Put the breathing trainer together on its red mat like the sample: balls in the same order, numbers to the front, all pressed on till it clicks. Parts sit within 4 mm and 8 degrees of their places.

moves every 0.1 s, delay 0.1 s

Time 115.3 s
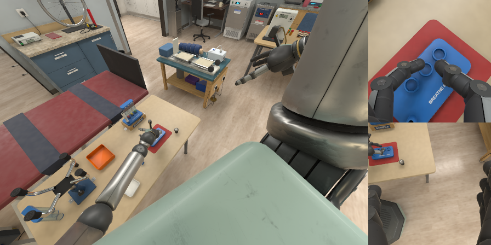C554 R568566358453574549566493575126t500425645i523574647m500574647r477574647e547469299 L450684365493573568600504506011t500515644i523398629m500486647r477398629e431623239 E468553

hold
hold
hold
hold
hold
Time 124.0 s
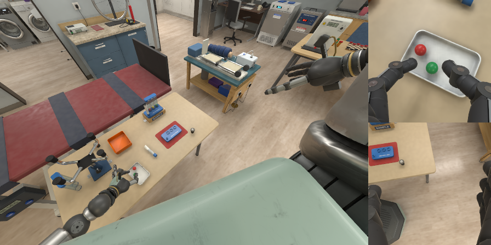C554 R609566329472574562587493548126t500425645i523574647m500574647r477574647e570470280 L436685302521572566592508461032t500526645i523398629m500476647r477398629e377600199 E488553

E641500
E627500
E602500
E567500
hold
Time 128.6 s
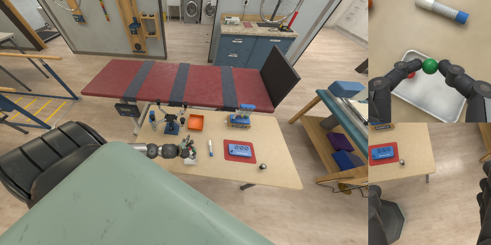C554 R650566226523574564596493474126t500425645i523574647m500574647r477574647e588470219 L524682329561572534541508409019t500520645i523402634m500483646r477402634e404611293 E532553

L559487504499498500500e549531504
L559489503499498500500e553528503
L557493503499498500500e554523503
L558494504e557519503
L558496503499498500500e559515503
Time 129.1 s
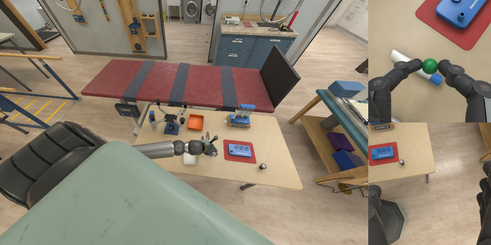C554 R649566226523574564596493474126t500425645i523574647m500574647r477574647e587470218 L557677331560573534544506410019t500520645i523402634m500483646r477402634e433626295 E532553

L558498503e559510503
L559500504500498499500e561504503
L558501504499498499500e561499503
L557503503499498500500e561495502
L555505504499498500500e560491500
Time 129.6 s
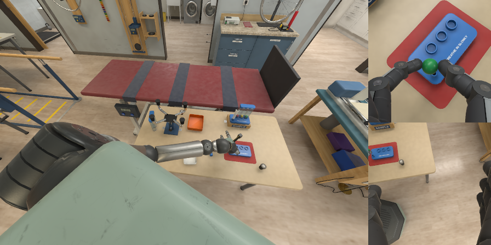C554 R649566226523574564596493474126t500425645i523574647m500574647r477574647e587469218 L590678333558573535547505412019t500520645i523402634m500483646r477402634e466627296 E532553

L549507503499498499500e555488498
L540509502e548486497
L530512502500499500500e539486497
L520513501500499500500
L509508500500499499500
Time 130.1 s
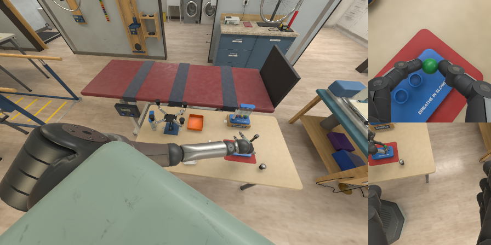C554 R649566226523574564596493474126t500425645i523574647m500574647r477574647e586469218 L611684334558573536550504413019t500520645i523402634m500483646r477402634e490620294 E532553

hold
hold
hold
hold
hold
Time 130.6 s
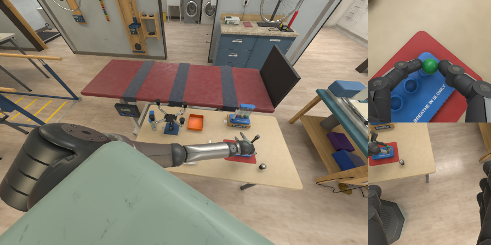C554 R649566226523574564596493474126t500425645i523574647m500574647r477574647e587469218 L612684334558573536550503413019t500520645i523402634m500483646r477402634e491620294 E532553

L498499500
hold
hold
hold
L496505502
L495511504500501500500
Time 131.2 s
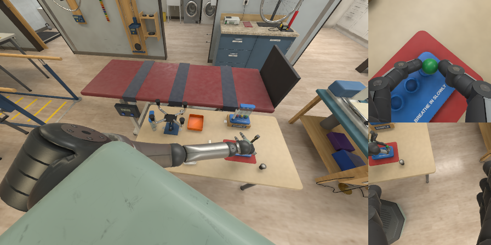C554 R649566226523574564596493474126t500425645i523574647m500574647r477574647e587469218 L611685335558573536550503413019t500520645i523402634m500483646r477402634e491620294 E532553

L496512503
L498508501m500502500
L499504500t500499500m500501500
Lt500501500m500499500
L498499500
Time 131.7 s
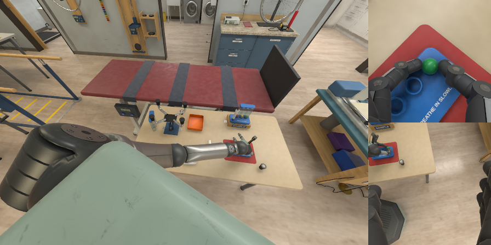C554 R649566226523574564596493474126t500425645i523574647m500574647r477574647e587469218 L610690335558573536549503413020t500520645i523402634m500483646r477402634e492620293 E532553

Lt500501500m500499500
Lt500502500m500498500
Lt500502500
Lt500502500m500498500
hold
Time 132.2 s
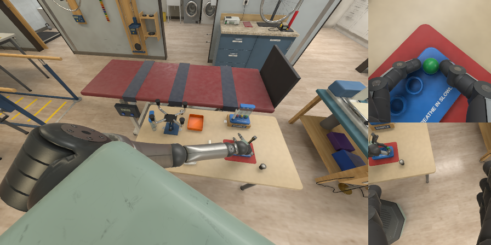C554 R649566226523574564596493474126t500425645i523574647m500574647r477574647e587469218 L610690336558573536549503413024t500523645i523402634m500481646r477402634e491620293 E532553

Li500498498m500498500r500498498
Li500496497r500496497
Li500496496r500496496
hold
Li500497497r500497497
hold
L498497499t500502500m500498501
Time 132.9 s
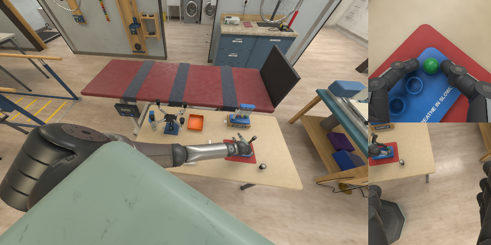C554 R649566226523574564596493474126t500425645i523574647m500574647r477574647e587469218 L610690336558573536549503413027t500523645i523399630m500479646r477399630e491620293 E532553

L496484499500499500500m500497501
L489473500500498500500
L470474499501494500500e466512505
L450482498501491500500m500499500e452515504
L439488497501489500500e446514502
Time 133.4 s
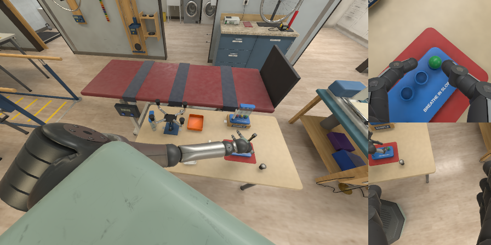C554 R649566226523574564596493474126t500425645i523574647m500574647r477574647e586469218 L601681335556573540555504416031t500525645i523398629m500476647r477398629e476625295 E532553

L435490497501489500500e446510503
L435493497501489501500e448505504
L436495498501489501500e451499506
L436497499501489501500e452495508
L435499499501489501500e454492509
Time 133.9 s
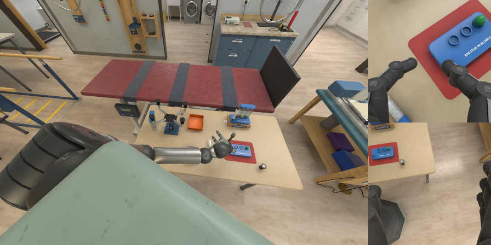C554 R649566226523574564596493474126t500425645i523574647m500574647r477574647e587470218 L567676335546572551570506429032t500525645i523398629m500476647r477398629e448627298 E532553

L436501499501489501500e458490508
L436502500501489501500e461488507
L437504500501489501500e465488505
L438506500501488501500e469489503
L445507499501488501500e476491499
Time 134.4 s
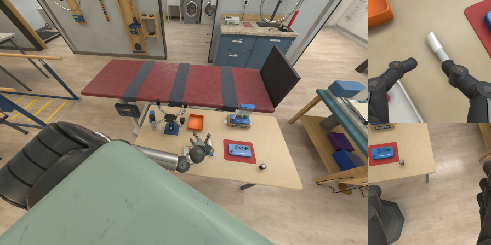C554 R649566226523574564596493474126t500425645i523574647m500574647r477574647e587470218 L532677335534572560583507445032t500525645i523398629m500476647r477398629e427621301 E532553

L453509499501490501500e481493496
L466514500501493501500e487497494
L478517500501495501500e493501494
L489511500501497500500e498501496
L496503500
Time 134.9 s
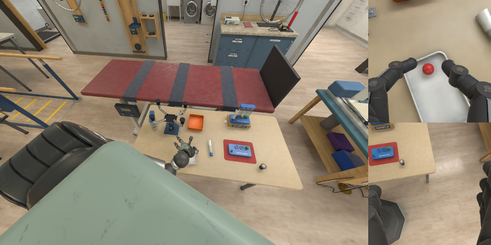C554 R649566226523574564596493474126t500425645i523574647m500574647r477574647e587469219 L513684335524572565590508457032t500525645i523398629m500476647r477398629e420619299 E532553

hold
hold
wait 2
L500500499
L501500499
hold
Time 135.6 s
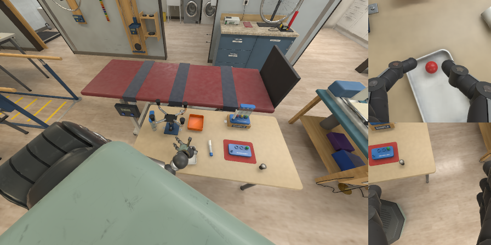C554 R649566226523574564596493474126t500425645i523574647m500574647r477574647e588470218 L513685335524572566590508458032t500525645i523398629m500476647r477398629e420619298 E532553

hold
L499499500
hold
L499504501
L500513502
L500519502
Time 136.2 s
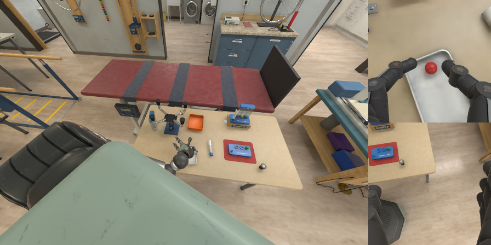C554 R649566226523574564596493474126t500425645i523574647m500574647r477574647e587470218 L513688336524571566590508458032t500525645i523398629m500476647r477398629e420619298 E532553

L499520501
L499515499t500499500m500501500
L500508499t500497499i500502502m500505499r500502502
L500503500t500498500i500499500m500502500r500499500
Lt500498499m500503499
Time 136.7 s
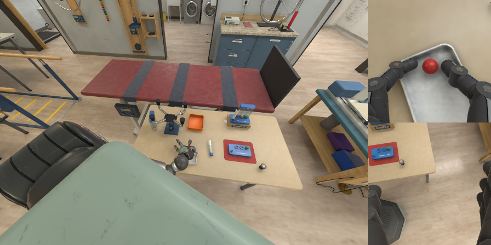C554 R649566226523574564596493474126t500425645i523574647m500574647r477574647e587470219 L513694336524571566590508458027t500524645i523398630m500478647r477398630e421621296 E532553

L498501500t500497500i500503502m500503499r500503502
Li500503503r500503503
Li500502502r500502502
Lm500502500
Lt500498500i500500499r500500499
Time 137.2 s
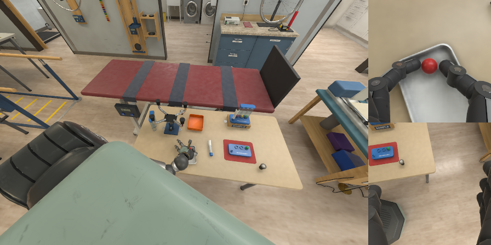C554 R649566226523574564596493474126t500425645i523574647m500574647r477574647e587470219 L513694336525571566590508458023t500522645i523402633m500481646r477402633e421621296 E532553

hold
Lt500498500m500502500
Li500503502r500503502
Lt500498500i500502502r500502502
hold
